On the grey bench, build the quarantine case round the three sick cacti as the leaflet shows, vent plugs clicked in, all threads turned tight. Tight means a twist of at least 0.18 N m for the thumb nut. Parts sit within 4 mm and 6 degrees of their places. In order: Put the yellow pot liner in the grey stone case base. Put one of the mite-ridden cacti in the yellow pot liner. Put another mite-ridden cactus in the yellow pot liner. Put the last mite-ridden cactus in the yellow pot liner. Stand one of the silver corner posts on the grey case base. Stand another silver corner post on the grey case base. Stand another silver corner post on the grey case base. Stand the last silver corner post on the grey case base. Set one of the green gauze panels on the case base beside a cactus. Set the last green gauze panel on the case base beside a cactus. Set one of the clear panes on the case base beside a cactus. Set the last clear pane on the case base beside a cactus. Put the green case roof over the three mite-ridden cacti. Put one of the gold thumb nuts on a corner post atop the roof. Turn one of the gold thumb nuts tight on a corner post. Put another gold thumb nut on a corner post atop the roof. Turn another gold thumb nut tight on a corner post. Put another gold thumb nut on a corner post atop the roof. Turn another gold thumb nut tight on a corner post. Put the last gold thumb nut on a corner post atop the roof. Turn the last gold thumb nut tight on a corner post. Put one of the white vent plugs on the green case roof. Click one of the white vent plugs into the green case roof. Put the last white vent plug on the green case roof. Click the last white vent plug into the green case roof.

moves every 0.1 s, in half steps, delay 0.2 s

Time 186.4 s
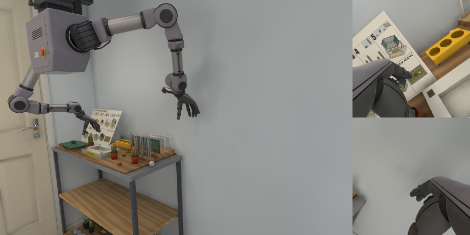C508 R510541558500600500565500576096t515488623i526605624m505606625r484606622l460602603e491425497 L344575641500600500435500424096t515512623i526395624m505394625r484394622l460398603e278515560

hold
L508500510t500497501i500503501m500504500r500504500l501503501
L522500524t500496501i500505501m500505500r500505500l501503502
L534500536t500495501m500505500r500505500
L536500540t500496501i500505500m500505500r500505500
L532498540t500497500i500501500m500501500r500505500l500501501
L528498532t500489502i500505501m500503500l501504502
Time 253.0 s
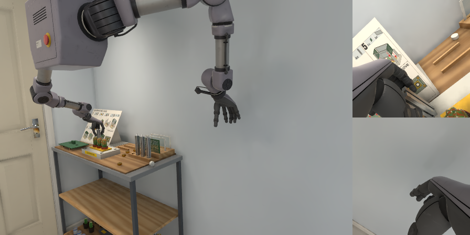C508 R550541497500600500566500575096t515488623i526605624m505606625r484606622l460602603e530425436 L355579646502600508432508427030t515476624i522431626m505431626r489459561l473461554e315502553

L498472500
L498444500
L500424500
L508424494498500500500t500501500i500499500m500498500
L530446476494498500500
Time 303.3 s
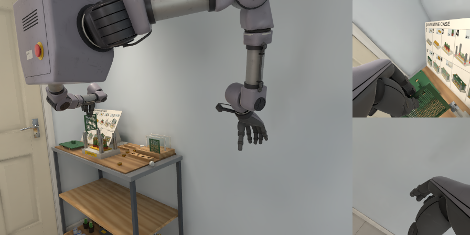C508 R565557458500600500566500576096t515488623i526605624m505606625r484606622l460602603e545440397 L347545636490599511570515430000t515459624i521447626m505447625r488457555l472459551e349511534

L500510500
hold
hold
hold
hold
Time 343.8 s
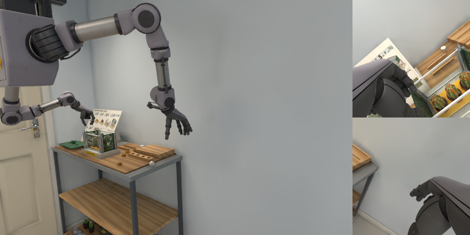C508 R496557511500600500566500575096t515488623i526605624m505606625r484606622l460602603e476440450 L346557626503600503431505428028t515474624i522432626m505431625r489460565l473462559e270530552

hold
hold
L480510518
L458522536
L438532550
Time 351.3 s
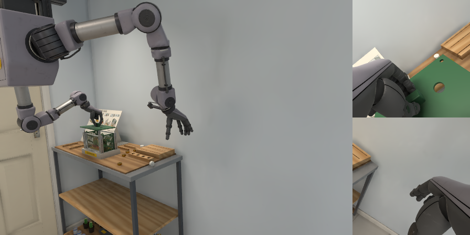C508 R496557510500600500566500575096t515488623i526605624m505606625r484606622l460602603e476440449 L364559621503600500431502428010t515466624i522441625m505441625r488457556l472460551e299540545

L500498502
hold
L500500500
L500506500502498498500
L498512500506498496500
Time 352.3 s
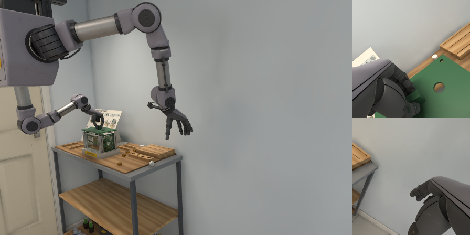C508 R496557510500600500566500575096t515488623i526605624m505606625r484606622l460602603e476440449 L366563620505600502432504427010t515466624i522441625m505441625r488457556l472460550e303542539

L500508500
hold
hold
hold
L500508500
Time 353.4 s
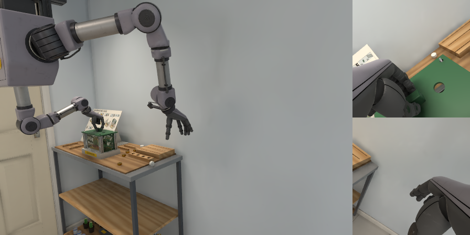C508 R496557510500600500566500575096t515488623i526605624m505606625r484606622l460602603e476440449 L366566620505600502432505427012t515467624i522440625m505441625r488457556l472460550e303542538

Lt500502500i500497500m500497500
Lt500507500i501493500m500493500r500501503l500501503
Lr500501505l501502505
Lt500504500r500501505l501503506
Li500499500r500501505l500502505
Lr500501505l500501504
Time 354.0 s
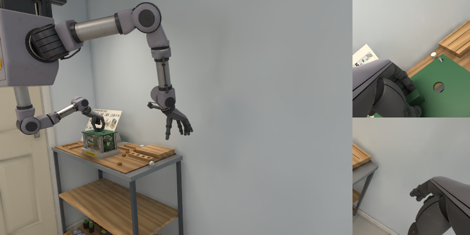C508 R496557510500600500566500575096t515488623i526605624m505606625r484606622l460602603e476440449 L366567620505600502432504427025t515473624i522433625m505434625r488458559l472461553e303542538

L500496500r500501504
L500478500
L500458500500498500500t500502500i500498500m500497500
L500450502500492500500t500505500i501494500m500494500l500500501
L500452502498486502500m500495500
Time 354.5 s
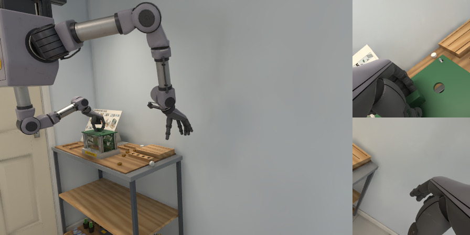C508 R496557510500600500566500575096t515488623i526605624m505606625r484606622l460602603e476440449 L366565620505600502432504427027t515474624i522432625m505432625r489460566l473463559e303542538

L502462500498480502500
L502472500498478504500i500499500
L500482500498482504500
L500486500498486502500
L500492500
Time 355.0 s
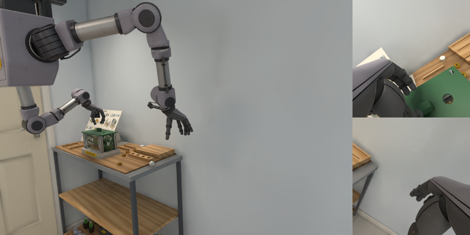C508 R496557510500600500566500575096t515488623i526605624m505606625r484606622l460602603e476440449 L366554620503600501443503418038t514479624i523426625m505427625r489460566l473463560e311542539

L500496500500496502500
L500500500
L500500500500500500500
hold
L500500500
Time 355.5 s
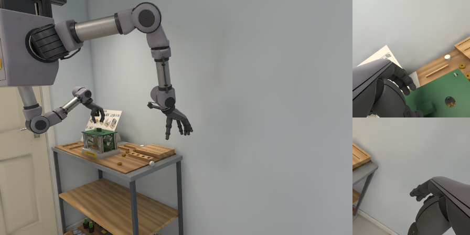C508 R496557510500600500566500575096t515488623i526605624m505606625r484606622l460602603e476440449 L366552620502600501449501414038t514479624i523426625m505427625r489460566l473463560e315542538

B500499500
B504492500
B511481500
B519468500
B525456499
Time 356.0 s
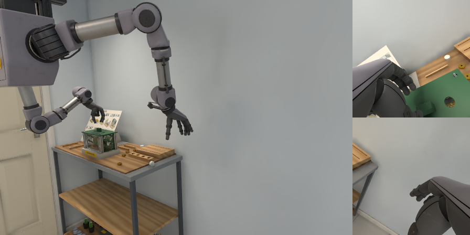C508 R497557509500600500566500575096t515488623i526605624m505606625r484606622l460602603e478440449 L366552619502600501448501414038t514479624i523426625m505427625r489460566l473463560e316542538

B528450499
B529448499
B527452500
B522460500
B516471500
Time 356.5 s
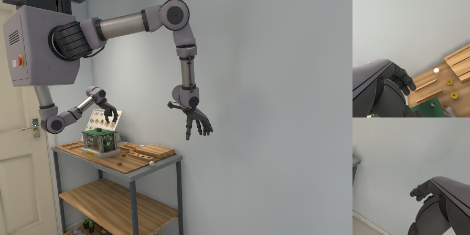C508 R523557504500600500566500575096t515488623i526605624m505606625r484606622l460602603e502440443 L393552614502600501448501415038t514479624i523426625m505427625r489460566l473463560e341542533

B508486499
hold
hold
hold
hold
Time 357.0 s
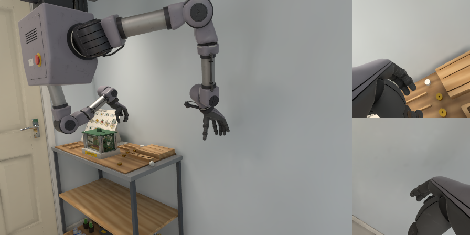C508 R538556500500600500566500575096t515488623i526605624m505606625r484606622l460602603e517440440 L408552611502600501448501415038t514479624i523426625m505427625r489460566l473463560e356542530

hold
hold
L510528506500498500500
L522558514500496500500
L530582518500494502500
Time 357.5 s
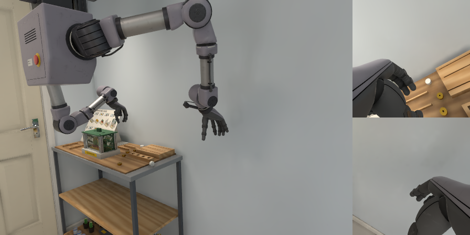C508 R537557501500600500566500575096t515488623i526605624m505606625r484606622l460602603e517440440 L407552611502600501448501415038t514479624i523426625m505427625r489460566l473463560e355542530

L534588520500494502500
L536594520500494500500
L536596522500494500500
L534592522500494500500
L534586520502494500500
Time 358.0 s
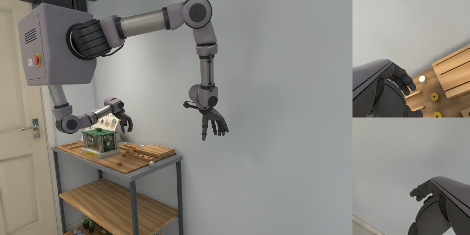C508 R537557501500600500566500575096t515488623i526605624m505606625r484606622l460602603e517440440 L414572616501600500452500412038t514479624i523426625m505427625r489460566l473463560e360541528

L528574516502494500500
L522558512
L512530508
hold
L500500500
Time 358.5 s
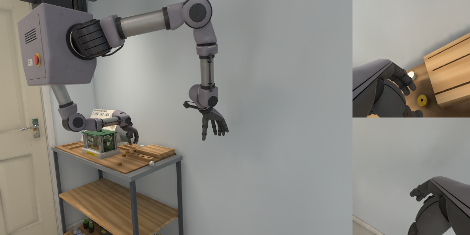C508 R537557501500600500566500575096t515488623i526605624m505606625r484606622l460602603e517440440 L422593620500600500456500410038t514479624i523426625m505427625r489460566l473463560e367540531

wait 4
L498500502
hold
hold
hold
L504518508
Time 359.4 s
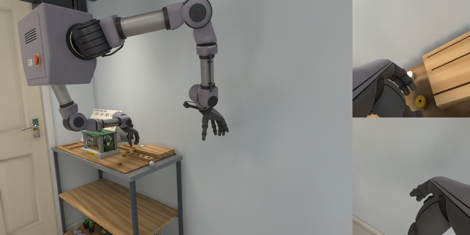C508 R537557501500600500566500575096t515488623i526605624m505606625r484606622l460602603e517440440 L422595621500600500456500410038t514479624i523426625m505427625r489460566l473463560e367540532

L506534514
L506536514
L504532508
L502528504
L500526502
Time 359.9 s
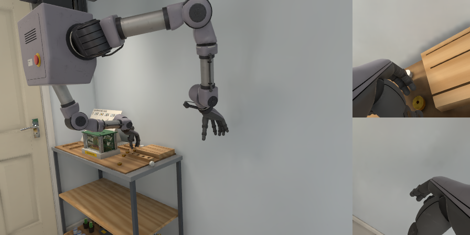C508 R537557501500600500566500575096t515488623i526605624m505606625r484606622l460602603e517440440 L423600623500600500456500410038t514479624i523426625m505427625r489460566l473463560e368539535

L500516500
L500506500
hold
Lt501499500i500501500m500502500
Lt501496500i500505500m500505500
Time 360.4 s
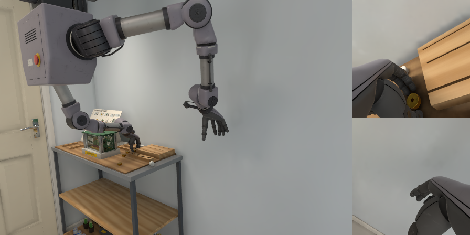C508 R537557501500600500566500575096t515488623i526605624m505606625r484606622l460602603e517440440 L424605624500600500456500410038t514479624i523426625m505427625r489460566l473463560e369538536

Lt500492500i499508500m500509500
Lt500490500i499510500m500505500
Lt500497500i500505500m500505500
Lt500497500i500504500m500503500
Lt501491497i500505498m500506498r500500499l500499499
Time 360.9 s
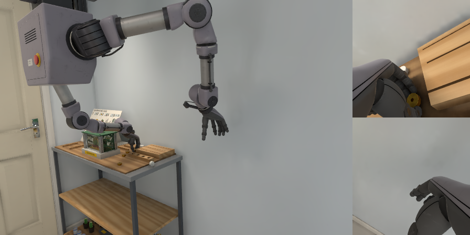C508 R537557501500600500566500575096t515488623i526605624m505606625r484606622l460602603e517440440 L424605624500600500456500410023t515472624i522435625m505434625r489460566l473463560e369538536

Lt502478492i499511496m500510495r500500497l500500497
L500496498t502477492m500510495
L500478500t502481494i499510497m500509496r500500497l500500497
L500460500r500500497l500500498
L500454502m500509497l500500498
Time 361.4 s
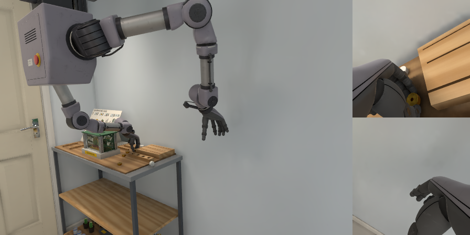C508 R537557501500600500566500575096t515488623i526605624m505606625r484606622l460602603e517440440 L424604623500600500456500410019t515470623i522436625m505436625r489460563l473463557e369538536

L500458500t502483495r500500497l500500498
L500474500
L500492500t502480494i499511497m500510496r500499497l500499498
Lt502478493l500499498
Lm500510496r500499498
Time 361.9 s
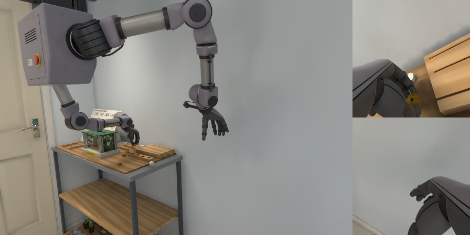C508 R537557501500600500566500575096t515488623i526605624m505606625r484606622l460602603e517440440 L423595623500600500456500410019t515470624i522436625m505437625r489460559l473462554e368539534

L500498502t502480493r500499498l500499498
R500492500e500492500 L500490500t502482494i499510497m500509496e502490502
R500476500e500476500 L500476500t502483495r500499499l500499499e502476500
R500460500e500462498 L502462500t502484495i499509497m500508497l500499499e502462500
R500450500e498454492 L502452500r500499500e502458500
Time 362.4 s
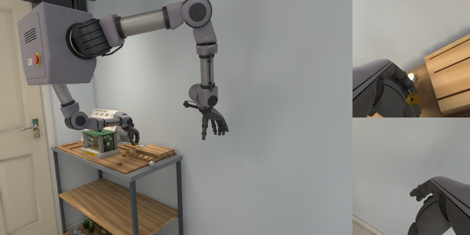C508 R537555501500600500566500575096t515488623i526605624m505606625r484606622l460602603e517439440 L423594623500600500456500410019t515470624i522436625m505437625r488458556l472461551e368538534

R500448500e498454490 L500446500t501485495e502456500
R500452500e500456494 L500450500e500458500
R500458500e500458500 L500458500t501490497i500506498m500505498e500458500
R500460500e500458502 L500460500e500458500
R500458500e500458502 L500458500t502488497m500506498e500456500
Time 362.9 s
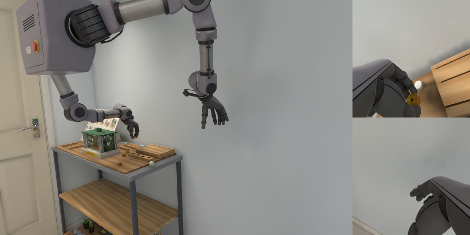C508 R537543501500600500566500575096t515488623i526605624m505606625r484606622l460602603e516428438 L424581624500600500456500410019t515471624i522436625m505437625r488457556l472460551e368528534

R500458500e500458500 L500458500t502487497e500458500
R500462500e500460506 L500464500t502485496i499507498e500458502
R500476500e502468514 L500476500e502462502
Lt501486496
R500500500
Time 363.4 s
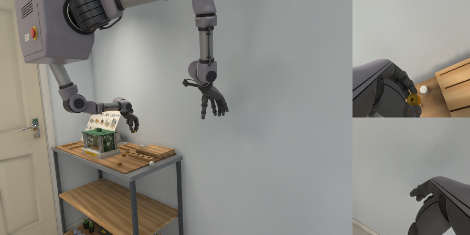C508 R537532501500600500566500575096t515488623i526605624m505606625r484606622l460602603e517417438 L424571623500600500456500410019t515470624i522436625m505436625r488457556l472460551e368516534

hold
hold
hold
L474484500500482500500
L446466502500462500500t501487496
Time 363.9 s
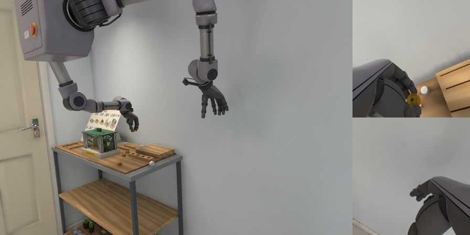C508 R537532501500600500566500575096t515488623i526605624m505606625r484606622l460602603e517415440 L424570624500600500456500410019t515470624i522436625m505436625r488457556l472460551e368514534

L424454502500450500500
L416448501500444500500t501485496i499508498m500507497
L408450501498438502500t502483495i499509498m500508497
L402456501498436502500t502481494i499510497m500509496
L404468501500438502500t502482494
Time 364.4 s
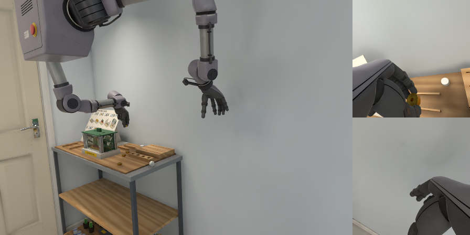C508 R537532501500600500566500575096t515488623i526605624m505606625r484606622l460602603e517415440 L407560624501600500494500400019t515470624i522436625m505436625r488457556l472460550e362516531

L400478499500436502500t502483494
L396488501500436502500t502483495
L394496503500436502500
L394500501498436502500
L396502501498436502500
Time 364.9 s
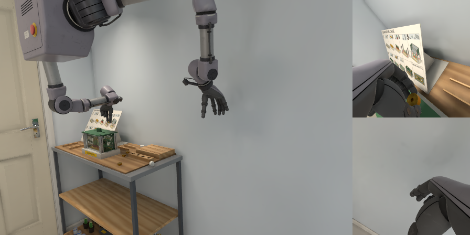C508 R537532501500600500566500575096t515488623i526605624m505606625r484606622l460602603e517415440 L381554624501600500549500413019t515470624i522437625m505437625r488457556l472460550e351516533

L396508501498438502500i499508498m500508497
L394512501500440502500t502483495
L398514501500444502500m500507497
L406514501498446502500t502484495
L420512501498454500500
